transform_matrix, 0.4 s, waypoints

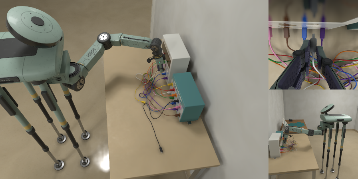R 847 129 121, 24 0 -97, 1 -100 0, 12. Base. Camera 493 -907 1175, 9 63 -77, 99 -14 0
matrix: 0.970 0.013 0.245 0.847 0.013 -1.000 0.000 0.129 0.245 0.004 -0.970 0.121; gripper: 0.012
base: 0.000 0.000 0.000

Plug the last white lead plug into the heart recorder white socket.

matrix: 0.970 0.012 0.244 0.866 0.013 -1.000 0.000 0.129 0.244 0.003 -0.970 0.120; gripper: 0.000
